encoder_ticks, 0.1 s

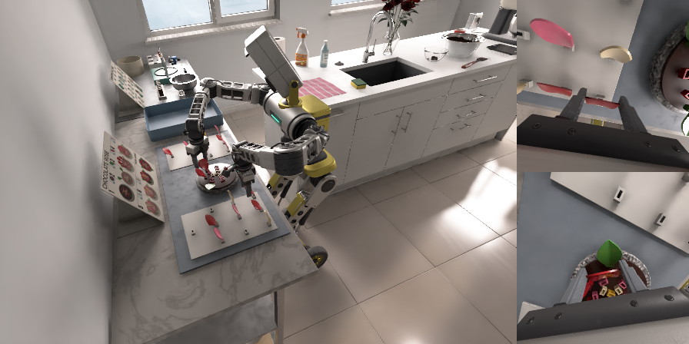R joints 101 31 -104 97 -84 83 -63, 457 -118 89, 2 -4 -100, -79 -61 1, 58. L joints 118 41 -122 130 99 -68 80, 324 147 79, 0 1 -100, -1 -100 -1, 58. Torso joints 321. Base. Camera 569 965 895, -27 -71 -65, -92 39 -5
3195,2395,867,3148,1096,2989,1330,58,3391,2518,659,3524,3169,1275,2960,58,321,0,0,2048

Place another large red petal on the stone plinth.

3195,2395,867,3148,1096,2989,1330,54,3396,2520,666,3524,3179,1268,2956,54,321,0,0,2048
